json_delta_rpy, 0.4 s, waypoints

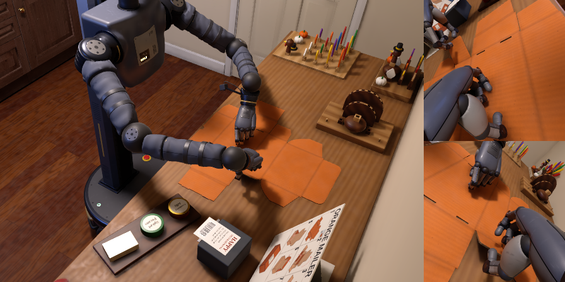R 636 -168 48, 0 13 -99, 1 99 13, 14, tips 17 26 105, 17 66 108, 6 44 74, -10 40 66, -22 39 60. L 525 16 -1, 2 0 -100, -34 94 -1, 26, tips 16 -18 106, 16 -74 107, 6 -44 75, -10 -40 66, -21 -39 60. Base. Camera 1000 -1114 1118, -34 65 -68, 86 51 6

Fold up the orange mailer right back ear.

{"right": {"position": {"x": 1.9, "y": 57.7, "z": 7.9}, "rotation": {"roll": 9.9, "pitch": 0.2, "yaw": 0.3}, "grip": 0.09, "thumb": {"thumb_x": 0.9, "thumb_y": 5.6, "thumb_z": -2.4}, "index": {"index_x": -0.5, "index_y": 0.1, "index_z": 0.0}, "middle": {"middle_x": 0.0, "middle_y": 0.0, "middle_z": 0.1}, "ring": {"ring_x": 0.0, "ring_y": 0.0, "ring_z": 0.2}, "little": {"little_x": 0.2, "little_y": 0.0, "little_z": 0.1}}, "left": {"position": {"x": -0.9, "y": 1.1, "z": -15.2}, "rotation": {"roll": 0.4, "pitch": 0.8, "yaw": -0.1}, "grip": 0.32, "thumb": {"thumb_x": 2.0, "thumb_y": 0.6, "thumb_z": 1.9}, "index": {"index_x": -1.0, "index_y": -7.5, "index_z": 4.0}, "middle": {"middle_x": 0.0, "middle_y": 0.0, "middle_z": 0.1}, "ring": {"ring_x": -0.1, "ring_y": -0.1, "ring_z": 0.5}, "little": {"little_x": 0.5, "little_y": -0.3, "little_z": -0.2}}, "base": {"forward": 0.0, "left": 0.0, "turn_left": 0.1}}
